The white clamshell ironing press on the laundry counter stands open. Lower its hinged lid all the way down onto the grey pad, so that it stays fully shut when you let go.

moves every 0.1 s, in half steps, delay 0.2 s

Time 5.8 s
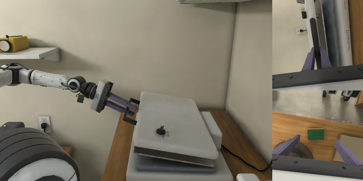C519 R477593287500600500506500600128e419543242 L495592462589539476461592503018e362556491

L502538500500500506500
L502530500
L502522500
L502520500
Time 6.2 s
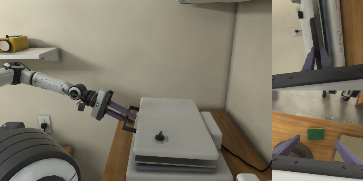C519 R477593287500600500506500600128e419543242 L495600462589540476460591503018e363555491

L502518500
L502518500
L502518500
L502516500
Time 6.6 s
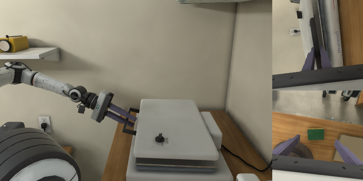C519 R477593287500600500506500600128e419543242 L495603462588540476459591503018e364554491

L502514500
hold
hold
L500506500500500504518
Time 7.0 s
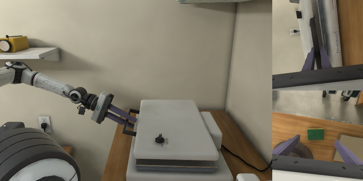C519 R477593287500600500506500600128e419543242 L495604462588540476459591503018e365554491

L500504500500500504528
L500502500
hold
hold
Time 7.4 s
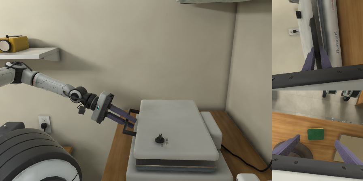C519 R477593287500600500506500600128e419543242 L495604462588541476458591503018e365554491

hold
hold
L496498500
L484492503
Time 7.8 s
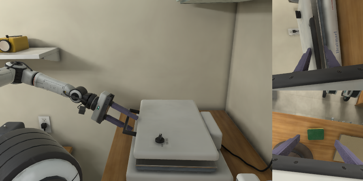C519 R477593287500600500506500600128e419543242 L495604462588542476458590503046e365554491

L466484508
L441472516
L423462519
L419458517
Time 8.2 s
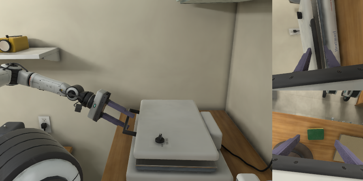C519 R478593287500600500506500600128e419543242 L491602463588542477458590503046e360556491

L427462515
L445472512
L464482508
L484492505
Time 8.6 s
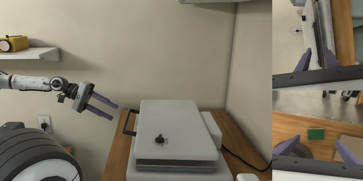C519 R477593287500600500506500600128e419543242 L473593467588542477458590503046e340561485

hold
L500500500
hold
hold
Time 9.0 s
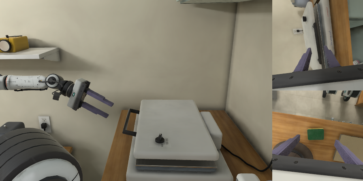C519 R477593287500600500506500600128e419543242 L469592468588542476458590503046e335563482

hold
hold
hold
hold
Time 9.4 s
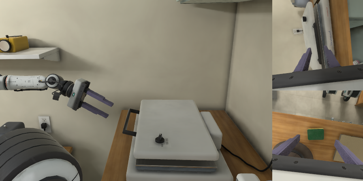C519 R477593287500600500506500600128e419543242 L469592468588542476458590503046e335563482

hold
hold
hold
hold
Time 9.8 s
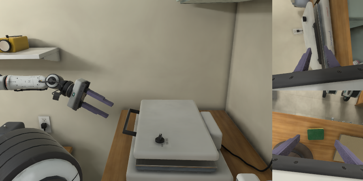C519 R477593287500600500506500600128e419543242 L469592468588542476458590503046e335563482

hold
hold
hold
hold
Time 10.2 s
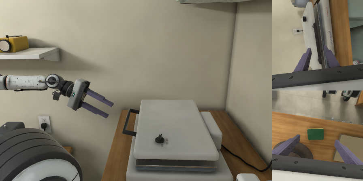C519 R477593287500600500506500600128e419543242 L469592468588542476458590503046e335563482

done
